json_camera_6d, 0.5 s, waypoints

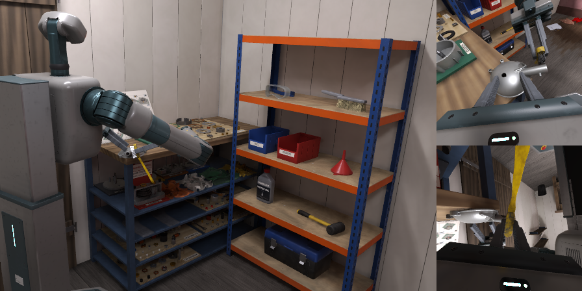R -404 27 1854, -95 32 -6, 7 2 -100, 21. L -489 5 1942, 73 62 29, 14 28 -95, 58. Base. Camera 1470, 4 -96 -28
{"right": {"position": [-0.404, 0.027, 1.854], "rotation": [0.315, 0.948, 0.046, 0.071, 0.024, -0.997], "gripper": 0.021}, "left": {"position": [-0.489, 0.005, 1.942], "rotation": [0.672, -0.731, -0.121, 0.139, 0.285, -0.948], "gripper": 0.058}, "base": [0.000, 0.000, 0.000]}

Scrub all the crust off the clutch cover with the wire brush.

{"right": {"position": [-0.401, 0.044, 1.857], "rotation": [-0.026, 0.999, 0.022, 0.074, 0.024, -0.997], "gripper": 0.000}, "left": {"position": [-0.489, 0.017, 1.946], "rotation": [0.689, -0.718, -0.101, 0.147, 0.275, -0.950], "gripper": 0.058}, "base": [0.000, 0.000, 0.000]}
